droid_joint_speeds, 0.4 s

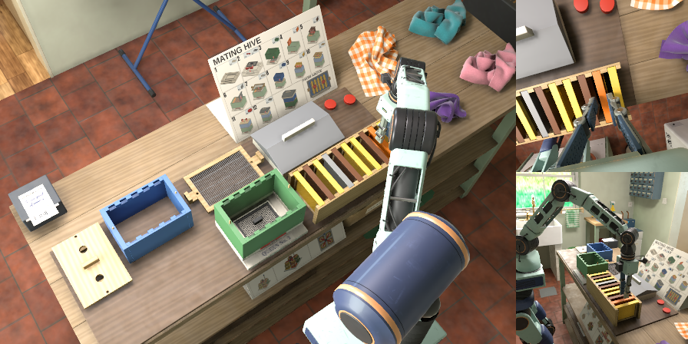R joints 38 36 -9 87 8 57 -50, 425 -382 1008, 1 1 -100, 1 -100 -1, 24. Torso joints 405. Base. Camera -152 502 2403, 42 -30 -86, -56 -83 2

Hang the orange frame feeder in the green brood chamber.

[0.00, 0.06, -0.01, 0.02, -0.03, -0.06, -0.01, 0.83, 0.000, 0.000, 0.000, 0.000]
